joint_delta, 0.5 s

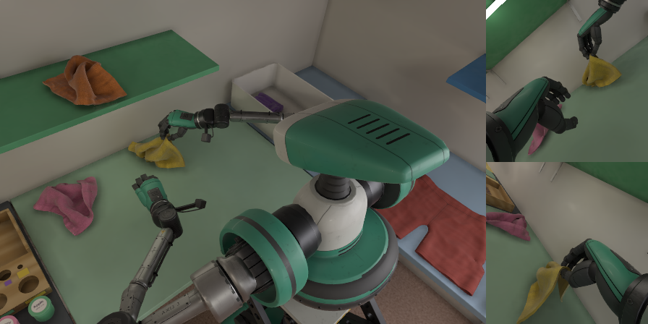R joints 79 27 -77 81 49 -27 26, 667 52 138, 36 33 -88, 66 57 48, 1, tips 16 40 123, 21 56 124, 4 56 124, -12 52 122, -27 55 109. L joints 32 75 -51 132 -12 -43 86, 514 204 100, 56 -11 -82, -81 13 -57, 44, tips 15 -17 124, 21 -76 126, 4 -76 126, -13 -76 122, -28 -78 109. Torso joints 214. Base. Camera -160 515 1015, 48 -50 -72, -65 -76 9

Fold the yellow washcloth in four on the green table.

R494574554663408341632499t501512495i499492497m500498499r500500500l500501500 L500500500500500500500501t500500500i500500500m500500500r500500500l500500500 B500500500
